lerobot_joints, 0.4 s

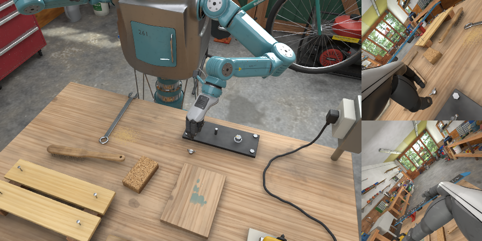R joints 105 32 -47 130 -128 83 -32, 449 -11 1339, 33 93 -14, 93 -35 -10, 96, tips 15 -12 123, 21 106 124, 4 106 125. L joints 41 63 -29 123 49 -70 30, 509 303 935, 11 3 -99, -97 24 -10, 15, tips 15 -26 124, 15 -67 125, 6 -44 74. Torso joints 265. Camera 1059 448 1609, -64 -23 -74, -34 94 0
{"right_j1.pos": 104.9, "right_j2.pos": 32.5, "right_j3.pos": -47.1, "right_j4.pos": 129.9, "right_j5.pos": -127.7, "right_j6.pos": 83.5, "right_j7.pos": -31.7, "right_grip.pos": 100, "right_thumb_x.pos": 15.0, "right_thumb_y.pos": -12.0, "right_thumb_z.pos": 123.1, "right_index_x.pos": 21.2, "right_index_y.pos": 105.6, "right_index_z.pos": 124.3, "right_middle_x.pos": 4.0, "right_middle_y.pos": 106.3, "right_middle_z.pos": 125.3, "left_j1.pos": 40.6, "left_j2.pos": 63.1, "left_j3.pos": -29.0, "left_j4.pos": 122.7, "left_j5.pos": 49.3, "left_j6.pos": -70.2, "left_j7.pos": 29.9, "left_grip.pos": 16, "left_thumb_x.pos": 14.7, "left_thumb_y.pos": -25.6, "left_thumb_z.pos": 124.0, "left_index_x.pos": 15.4, "left_index_y.pos": -67.5, "left_index_z.pos": 125.2, "left_middle_x.pos": 6.3, "left_middle_y.pos": -43.8, "left_middle_z.pos": 74.1, "t1.pos": 265.2}

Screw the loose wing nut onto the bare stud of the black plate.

{"right_j1.pos": 104.9, "right_j2.pos": 32.5, "right_j3.pos": -47.1, "right_j4.pos": 129.9, "right_j5.pos": -127.7, "right_j6.pos": 83.4, "right_j7.pos": -31.7, "right_grip.pos": 100, "right_thumb_x.pos": 15.0, "right_thumb_y.pos": -12.0, "right_thumb_z.pos": 123.1, "right_index_x.pos": 21.2, "right_index_y.pos": 105.6, "right_index_z.pos": 124.3, "right_middle_x.pos": 4.0, "right_middle_y.pos": 106.3, "right_middle_z.pos": 125.3, "left_j1.pos": 45.7, "left_j2.pos": 53.1, "left_j3.pos": -33.1, "left_j4.pos": 113.3, "left_j5.pos": 42.7, "left_j6.pos": -79.7, "left_j7.pos": 38.2, "left_grip.pos": 16, "left_thumb_x.pos": 14.8, "left_thumb_y.pos": -25.4, "left_thumb_z.pos": 124.0, "left_index_x.pos": 15.0, "left_index_y.pos": -67.9, "left_index_z.pos": 125.3, "left_middle_x.pos": 6.2, "left_middle_y.pos": -43.8, "left_middle_z.pos": 74.1, "t1.pos": 265.2}
